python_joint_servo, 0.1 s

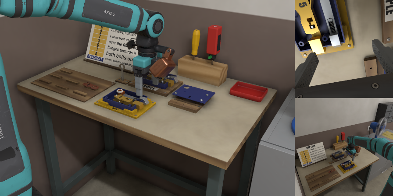R joints 19 -6 118 0 68 79, 543 -170 65, 0 0 -100, 99 -15 0, 93. Camera -406 -599 582, 80 36 -47, 41 -91 0
arm.servo_j([0.340, -0.104, 2.054, 0.004, 1.188, 1.382])
arm.gripper.move(0.093)

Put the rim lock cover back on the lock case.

arm.servo_j([0.410, -0.002, 1.941, 0.001, 1.195, 1.307])
arm.gripper.move(0.104)
